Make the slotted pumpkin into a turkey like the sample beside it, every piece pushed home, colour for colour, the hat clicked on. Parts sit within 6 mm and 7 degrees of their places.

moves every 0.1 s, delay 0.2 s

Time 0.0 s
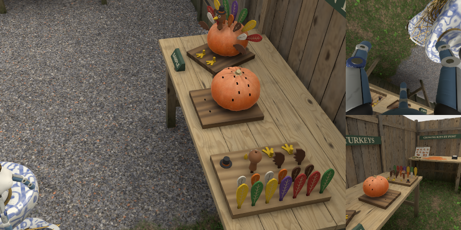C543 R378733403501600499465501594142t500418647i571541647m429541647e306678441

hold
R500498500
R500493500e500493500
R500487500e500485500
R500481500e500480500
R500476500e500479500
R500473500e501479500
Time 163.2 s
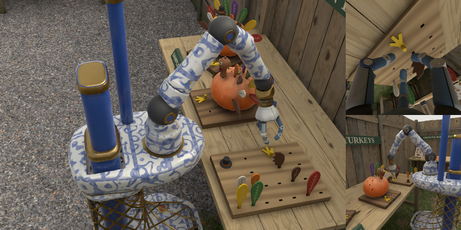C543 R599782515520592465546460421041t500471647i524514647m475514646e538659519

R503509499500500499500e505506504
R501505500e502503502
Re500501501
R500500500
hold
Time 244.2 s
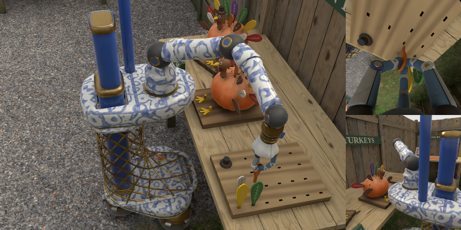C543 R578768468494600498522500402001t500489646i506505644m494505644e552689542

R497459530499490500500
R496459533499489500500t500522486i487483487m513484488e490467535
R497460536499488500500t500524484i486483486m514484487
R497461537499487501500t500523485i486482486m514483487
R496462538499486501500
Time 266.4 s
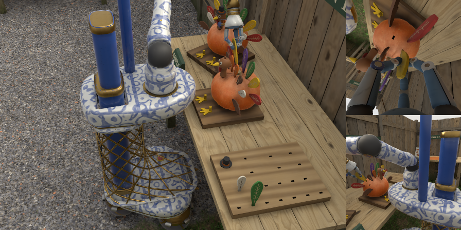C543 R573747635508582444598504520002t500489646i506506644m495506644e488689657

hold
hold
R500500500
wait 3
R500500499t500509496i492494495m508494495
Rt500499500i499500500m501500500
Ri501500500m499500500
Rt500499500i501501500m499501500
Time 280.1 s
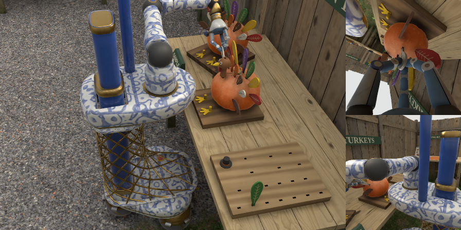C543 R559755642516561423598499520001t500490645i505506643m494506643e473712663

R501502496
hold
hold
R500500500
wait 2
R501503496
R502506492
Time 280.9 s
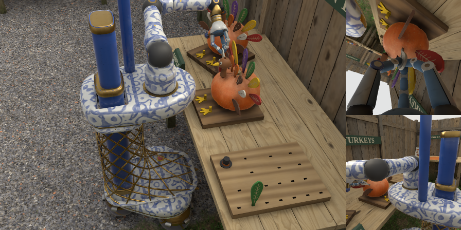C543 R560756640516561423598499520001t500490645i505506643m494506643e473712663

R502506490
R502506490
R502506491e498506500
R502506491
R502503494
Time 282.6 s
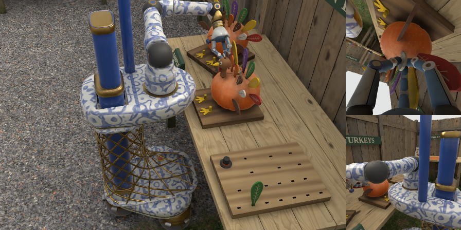C543 R561761633516561423598499520006t500487646i507507644m492507644e473714663

R495483521t500487502i514506503m486506503
R494478525i510504502
R494473520501501499500m495502501e501490499
R495470511502502498500e498489498
R496469497503502497500i502500500
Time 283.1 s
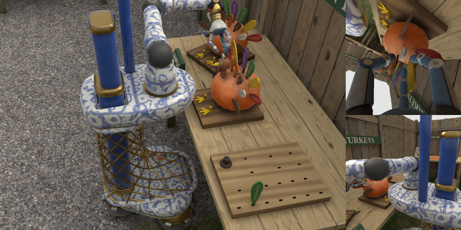C543 R559753642517561423598499520037t500471647i522514646m478513646e473711662

R498467483504503496500
R500469468505505495500
R501473458506506494500e490481493
R502477452507506493500e490483493
R502481450507506493500e494485494
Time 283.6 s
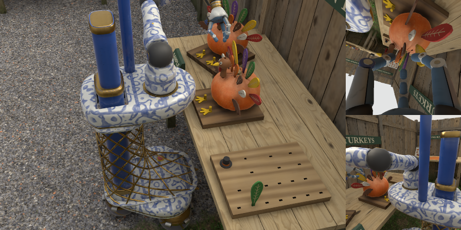C543 R557737637517566427599491515041t500471647i525514646m476514647e470701660

R503486449507507493500
R504489448507508493500
R504490447508508492500
R504492447508508492500
R503494446508509493500e516482494
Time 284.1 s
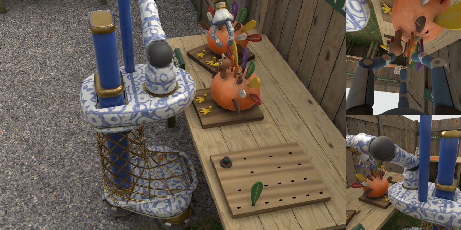C543 R559727610517574435598478500041t500471647i525514646m476514647e468691656

R504495446509510493500e521480493
R505497447509510493500e525476490
R505498446509510493500e528474486
R505499446509511493500
R505500446509511493500
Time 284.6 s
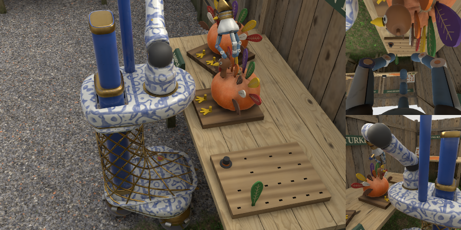C543 R561725582517583446592467478041t500471647i525514646m476514647e478678651

R505502446509511494500
R504503446509511494500
R505504446509512494500
R505504446509512495500
R506505446509512496500
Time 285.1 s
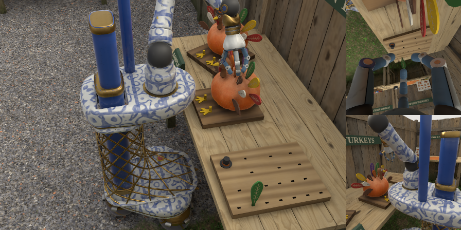C543 R563726553517590459581464453041t500471647i525514646m476514647e496661636

R505506446510512496500
R505507446509512496500
R506508446509512496500e528490444
R506509447509512496500e531498447
R506510447508511497500e534506449
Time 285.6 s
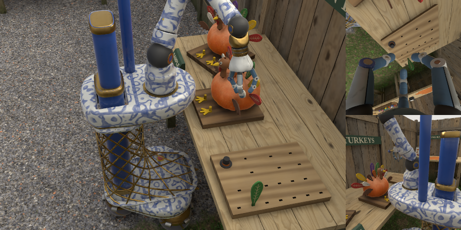C543 R566729524515595473565470430041t500471647i525514646m476514647e513648606

R506511448508511498500e537515451
R506513448508511498500e537521451
R506515448508511498500e534526449
R505516448508510498500e529529447
R505518449507510499500
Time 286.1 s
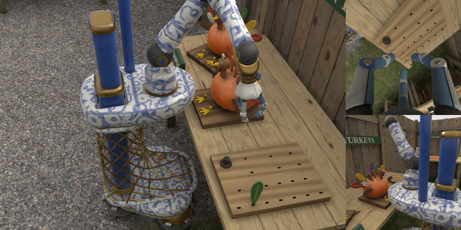C543 R569735496515598486547481414041t500471647i525514646m476514647e533653578

R506520449507509499500
R506522450506509499500
R505524451506508499500
R505526454505507499500
R505528457504506499500
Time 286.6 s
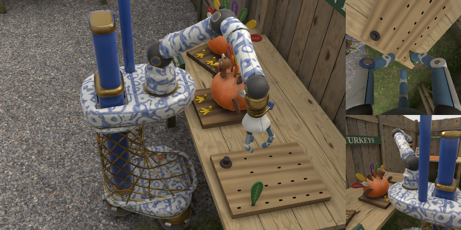C543 R572744469513599498530494405041t500471647i525514646m476514647e544671548

R505528466
R504525476
R503518487
R502512494
R501506498
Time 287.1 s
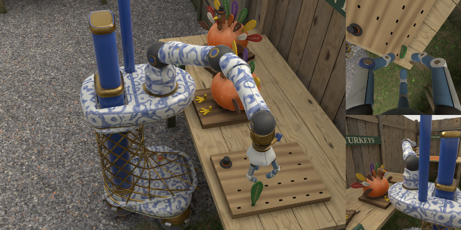C543 R574757450513599503522500402041t500471647i525514646m476514647e540692524

hold
R500500500
hold
hold
R499511501t500507500i496498500m505497500
R499522501t500512500i491495500m510494500e507510501
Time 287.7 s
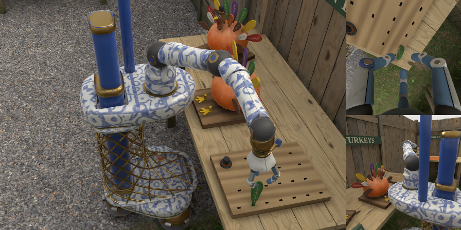C543 R574761447514599502522499402041t500471647i525514646m476514647e540694522

R500529501t500513500i490495501m511493500
R501530500500500501500t500513499i490494500m511493499
R501526500t500506500i490495500m505497500
R501519500t500505500i494497500m505497500
R500510501t500501499i499499499m501499499
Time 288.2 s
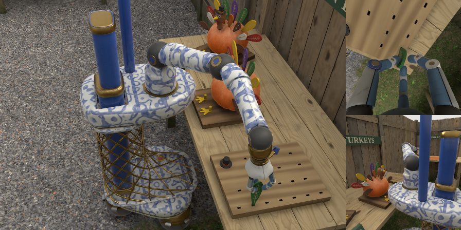C543 R574773447514599503522500402017t500485647i516509647m486508647e542699522

Rt500510495i491494493m511493493
R500500500t500516490i483489487m518489487
Rt500516491i484489488m517489488
R500494500t500518490i486488490m514488489
R500487500t500519489i485487489m516486488
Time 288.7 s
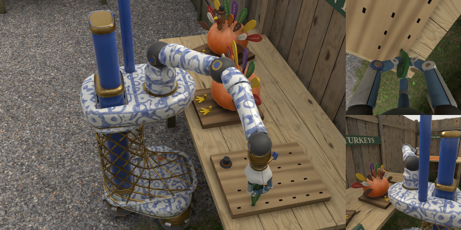C543 R575778447514599503522500402005t500488646i508506645m493506645e543701522

R500480500t500519488i485487488m516486487
R500476500
R500475500t500518489i486487489m514486488
R500479500
R500487500i488487489m513486488
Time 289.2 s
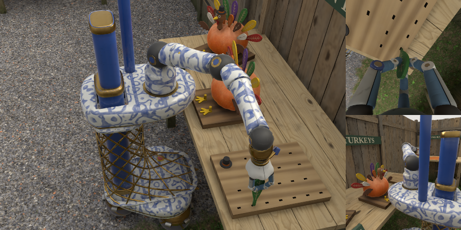C543 R575770447514599503522499402002t500489646i506506644m495505644e542698523

hold
hold
Ri488487490m513485489
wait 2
R499491505
R497480512t500519488i489486490m512485488
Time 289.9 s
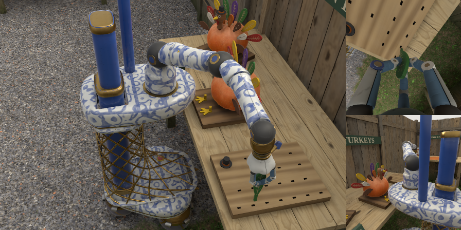C543 R575764447513599503522500402002t500489646i506505644m494505644e541695523

R494472523499497500500e508470528
R493469533498494500500i490486491m511485489e509463539
R492468540497491501500e505459545
R491470544497490501500t500521487i489486490m512484488e500460547
R491472547498489502500e496462548
